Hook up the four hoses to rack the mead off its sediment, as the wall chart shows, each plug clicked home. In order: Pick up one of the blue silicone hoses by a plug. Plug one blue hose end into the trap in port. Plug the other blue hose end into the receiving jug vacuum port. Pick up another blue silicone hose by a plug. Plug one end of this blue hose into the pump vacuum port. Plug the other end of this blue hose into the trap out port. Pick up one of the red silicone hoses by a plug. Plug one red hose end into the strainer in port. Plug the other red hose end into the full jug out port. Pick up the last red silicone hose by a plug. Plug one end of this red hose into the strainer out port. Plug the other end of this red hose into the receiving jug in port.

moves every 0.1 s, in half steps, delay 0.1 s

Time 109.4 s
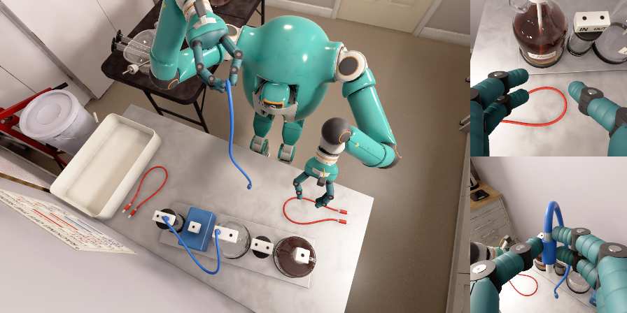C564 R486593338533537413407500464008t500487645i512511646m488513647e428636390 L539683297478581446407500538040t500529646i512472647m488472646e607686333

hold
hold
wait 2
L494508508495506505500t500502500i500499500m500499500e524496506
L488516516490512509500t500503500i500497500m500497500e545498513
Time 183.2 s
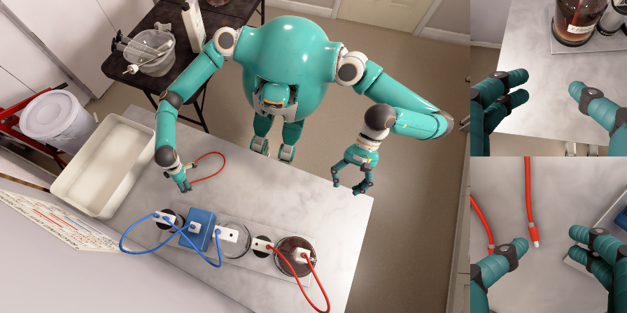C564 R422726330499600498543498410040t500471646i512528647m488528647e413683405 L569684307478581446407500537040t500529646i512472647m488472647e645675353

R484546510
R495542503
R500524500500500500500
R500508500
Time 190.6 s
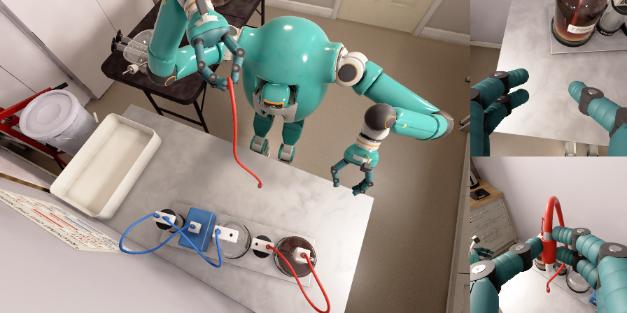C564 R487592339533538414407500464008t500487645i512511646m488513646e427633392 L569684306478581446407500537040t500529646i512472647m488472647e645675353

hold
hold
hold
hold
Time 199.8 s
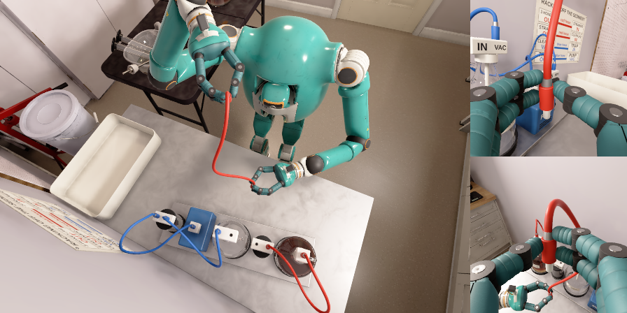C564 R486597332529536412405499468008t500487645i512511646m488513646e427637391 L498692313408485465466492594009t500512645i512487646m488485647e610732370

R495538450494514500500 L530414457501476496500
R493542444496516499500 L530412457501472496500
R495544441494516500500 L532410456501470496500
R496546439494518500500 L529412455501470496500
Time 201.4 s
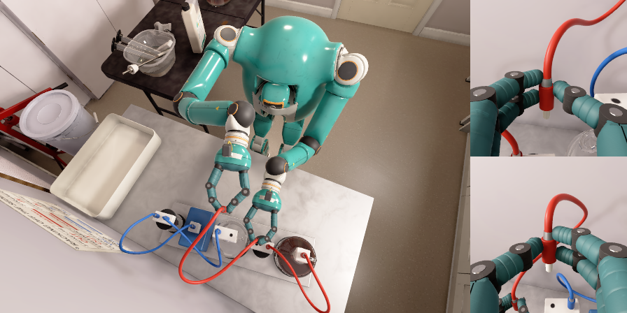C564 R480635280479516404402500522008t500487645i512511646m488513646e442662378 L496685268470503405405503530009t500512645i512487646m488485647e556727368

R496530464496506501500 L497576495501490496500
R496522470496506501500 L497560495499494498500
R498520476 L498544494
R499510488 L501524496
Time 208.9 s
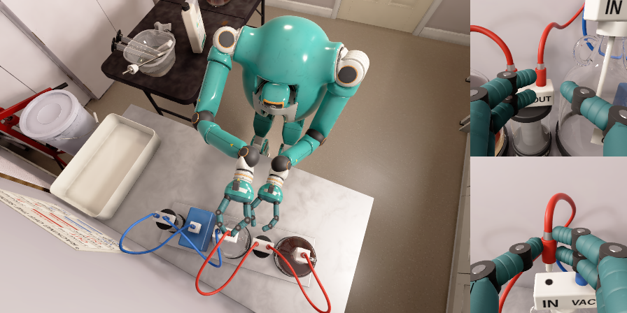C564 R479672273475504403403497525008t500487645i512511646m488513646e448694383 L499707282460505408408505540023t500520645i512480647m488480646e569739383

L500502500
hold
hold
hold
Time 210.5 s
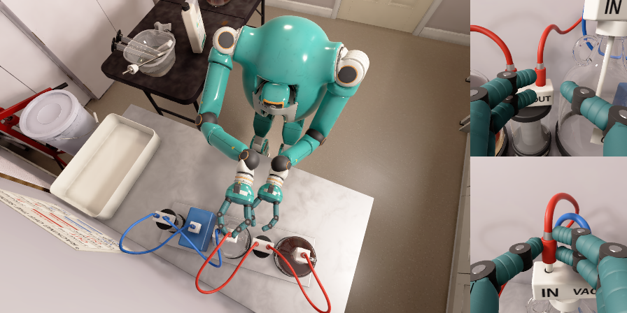C564 R480677273475504403403496525008t500487645i512511646m488513646e450699384 L498707282460505408408505540023t500520645i512480647m488480646e569739383

R500506500
R500508500
R500508500
hold
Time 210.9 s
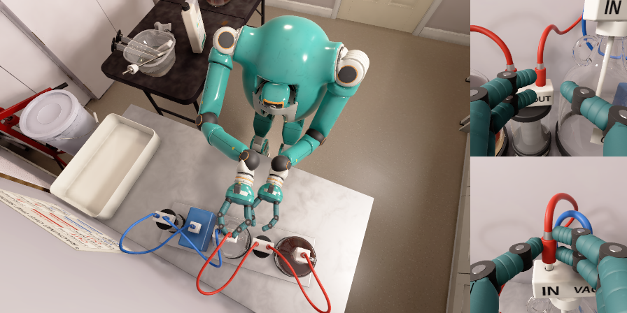C564 R480678273475504403403496525008t500487645i512511646m488513646e451699384 L498707282460505408408505540023t500520645i512480647m488480646e569739383

hold
hold
Rt500524487i500480491m500480491
R498512499t500536475i500470482m500470483
R498518499t500541468i500465478m500465479
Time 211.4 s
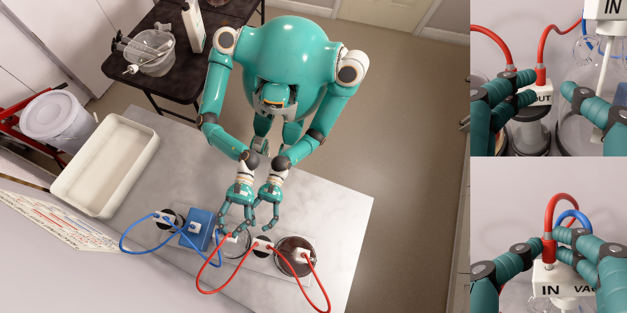C564 R480678273475504403403496525008t500487645i512511646m488513646e451700384 L498707282460505408408505540023t500520645i512480647m488480646e569739383

R499522498
R498524499
R498526499 L499500498
R498530499
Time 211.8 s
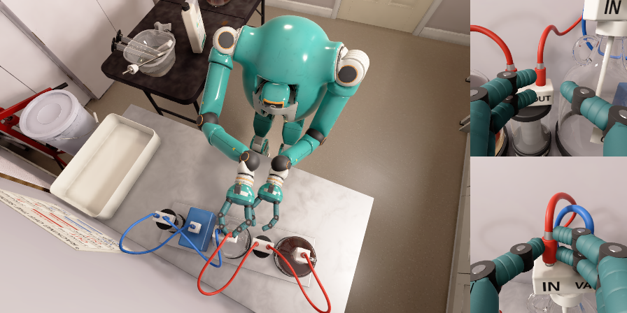C564 R480679273475503403403496525007t500488644i512511646m488513646e451701385 L499707282460505408408505540023t500520645i512480647m488480646e569739383

R498534499
R496538499
R495540497
R495536497
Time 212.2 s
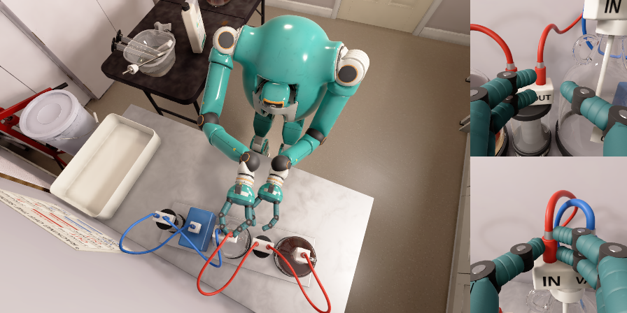C564 R480681273475502403403496525007t500489643i512511646m488513646e451702386 L499707282460505408408505540023t500520645i512480647m488480646e569739383

R495540497
R495542497508502498500
hold
hold
R495530495
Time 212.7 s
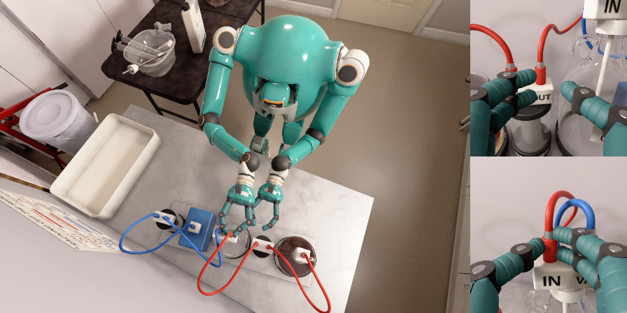C564 R480681273475501403403496525007t500489643i512512646m488513646e452703386 L499707283460505408408505540023t500520645i512480647m488480646e569739383

R495522495
R495518495
R495516495
R495516497
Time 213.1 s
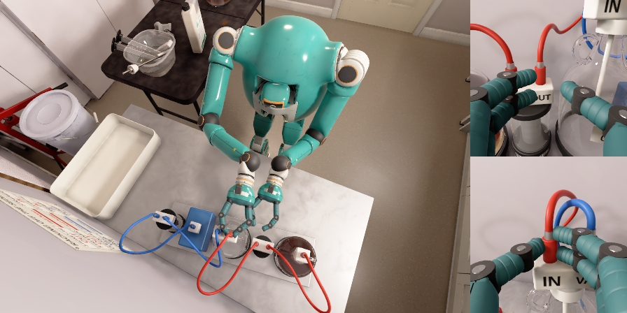C564 R480681273475503403403496525007t500489643i512511646m488514646e452702385 L499707282460505408408505540023t500520645i512480647m488480646e569739383

hold
hold
hold
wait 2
R495508495
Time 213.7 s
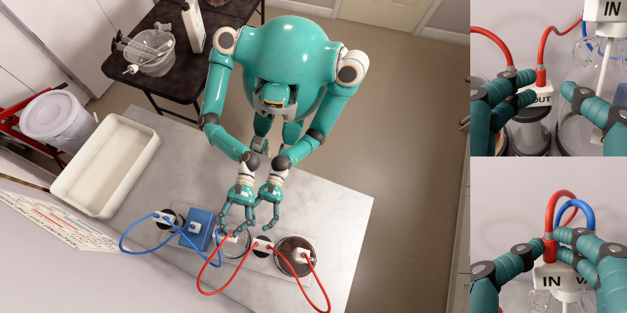C564 R480681273475503403403496525007t500489643i512511646m488514646e452702385 L499706282460505408408505540023t500520645i512480647m488480646e569739383

R495500495
R495498497
R498498499
R498498499
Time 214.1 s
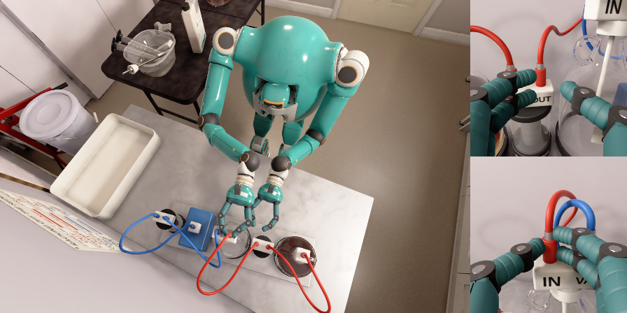C564 R480680272474505403403496526007t500489643i512511646m488513646e452702385 L498707282460505408408505540023t500520645i512480647m488480646e569739383

hold
hold
hold
R502502499t500536474i500468481m500467481
R502506501t500521489i500482491m500481491
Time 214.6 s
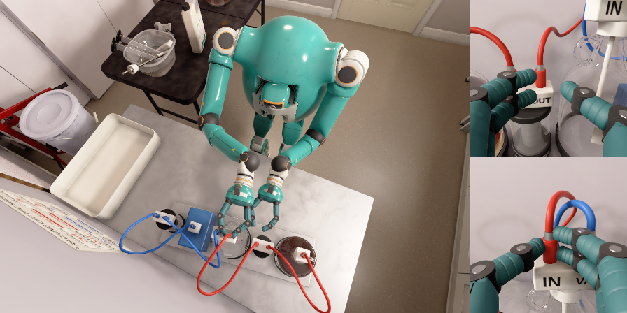C564 R479680272474505404403496526007t500489643i512511646m488513646e452702385 L498706282460505408408505540023t500520645i512480647m488480646e569739383

Rt500499500i500501499m500499499
Rt500491502i500508500m500506500
R498504499t500490502i500509500m500506500
R498502501t500490502i500508501m500506500
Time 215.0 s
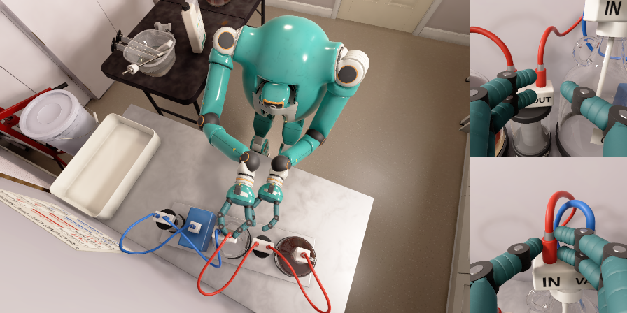C564 R480680272474504403403496525018t500482645i512517646m488517646e452702385 L499706282460505408408505540023t500520645i512480647m488480646e569739383

R501496512504500499500t500496501i500503501m500504500
R505488526508500498500t500499500m500504500e488496501
R511480541514500496500t500502500i500499500m500501500e487490497
R515474550517500495500e491488496
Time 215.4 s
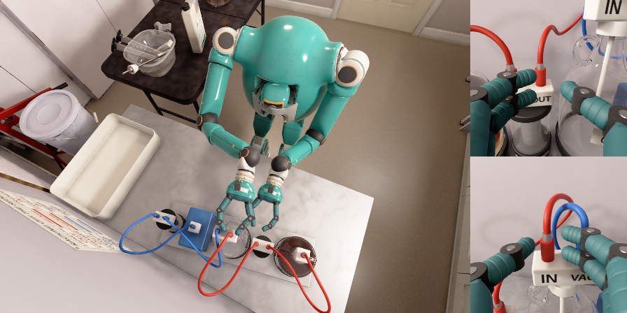C564 R480678276474509404403496525026t500478646i512520647m488521646e451701385 L498707282460505408408505540023t500520645i512480647m488480646e569739383

R515476548515500496500m500499501e497490495
R510480539512500497500m500499500
R506490521508500498500
R502494506
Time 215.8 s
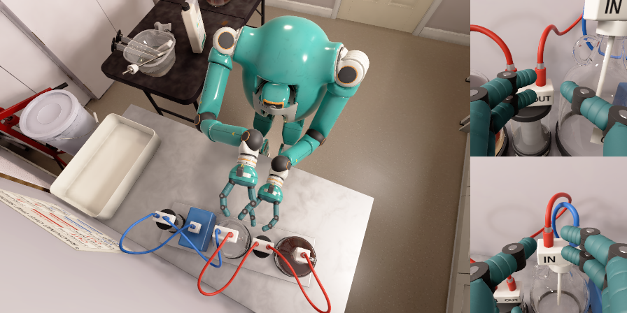C564 R483673286475519405403496525023t500479646i512520647m488520647e449700385 L499707282460505408408505540023t500520645i512480647m488480646e569739383

hold
hold
R496502518506498498500t500496500i500504500m500504500 L507500512504500499500t500505500i500496500m500495500
R491500536510494497500t500487500i500512500m500512500 L517498524508500498500t500513500i500487500m500487500
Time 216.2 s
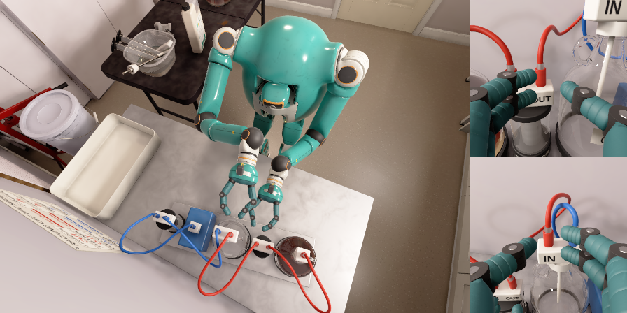C564 R483673287475520405403496525023t500479646i512520647m488520646e449699384 L499707282460505408408505540023t500520645i512480647m488480646e569739383

R485498545516492498500t500487500i500513500m500513500 L523496533512500497500t500513500m500487500
R484498548520490499500e470492510 L526496536517500493500
R485498552524488498500e467486509 L527496538519500493500
R485500554528486495500 L527496540521500494500
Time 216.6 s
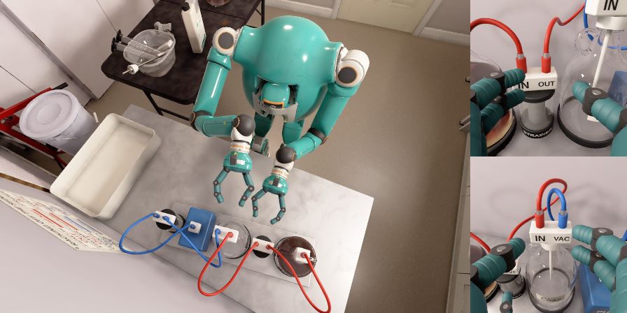C564 R480673297482533407402495517048t500467646i512532647m488532646e444699387 L504706290461516409409504540048t500533645i512468647m488468646e571740385

R485498554529484494500 L530496544523500494500e498500499
R483498554530484496500 L530494544525500491500e493496496
R485498554530484496500 L530494542525498491500e486494495
R485496552528484495500 L530494542523498494500e482494494
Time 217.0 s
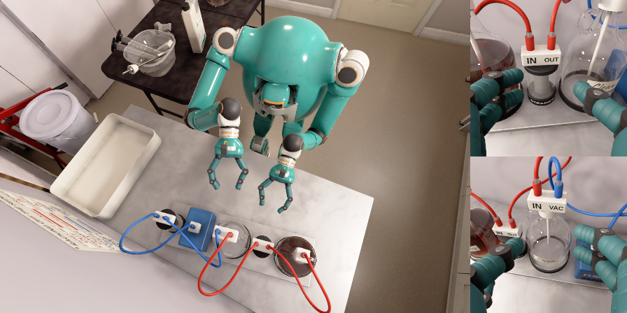C564 R477673310494553415400496505050t500466646i512533647m488533646e438696388 L511705299462533414409502541050t500534645i512467647m488467646e571740385

R484500550526484495500e471478506 L527498540521500494500e484496496
R486498547522488496500e459470511 L524496537517500493500
R487496545516490498500e460468515 L523494531513498494500
R489500538514492496500e465476516 L519498526510498497500
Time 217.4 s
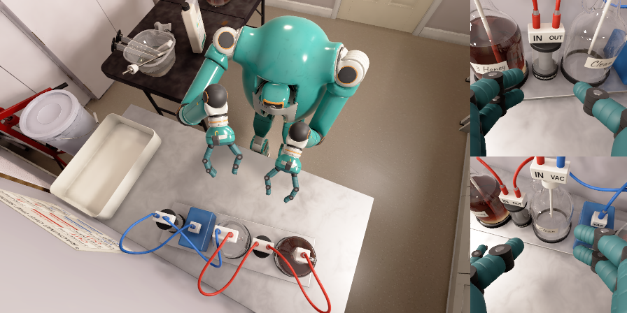C564 R474673321504567426400499494050t500466646i512533647m488533646e432691390 L517704308465547419409500540050t500534645i512467647m488467646e568739385

R494500522508496498500e478484510 L510498516506500498500
hold
hold
hold
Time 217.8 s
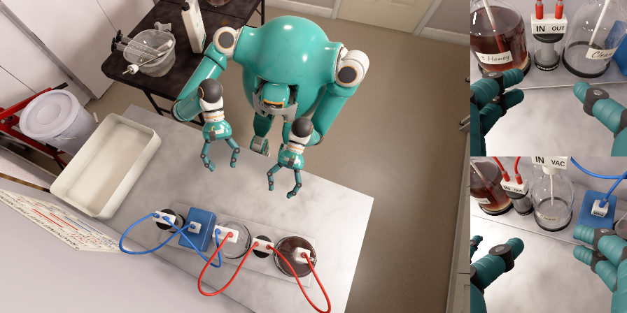C564 R473673325506570429400500491050t500466646i512533647m488533646e427688392 L519704311465550421408500540050t500534645i512467647m488467646e566739384

hold
hold
hold
hold
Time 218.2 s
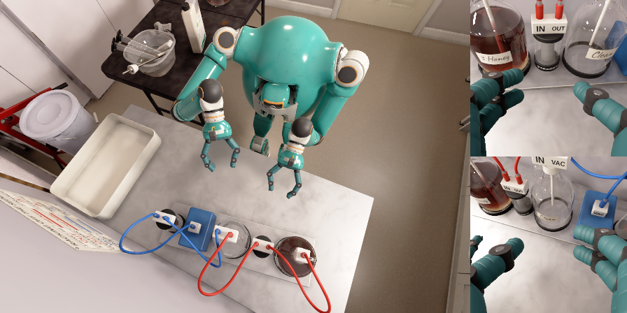C564 R473673325506570429400500491050t500466646i512533647m488533646e427688392 L519704311465550421408500540050t500534645i512467647m488467646e566739384

hold
hold
hold
hold
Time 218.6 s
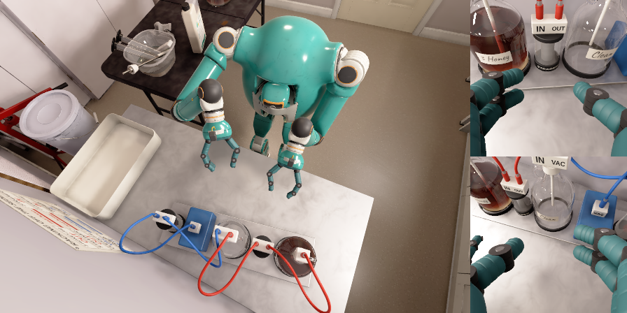C564 R473673325506570429400500491050t500466646i512533647m488533646e427688392 L519704311465550421408500540050t500534645i512467647m488467646e566739384

done
